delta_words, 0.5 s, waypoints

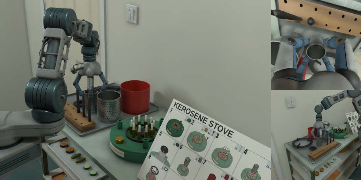R -197 647 1457, 0 100 0, -7 0 100, 71, tips 0 -45 157, 45 0 158, 0 46 158, -45 0 158. Camera 752, 1 40 92, 100 -2 0

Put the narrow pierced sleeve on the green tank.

R right 0 close 29t500518496i475500493m500474493r526500493
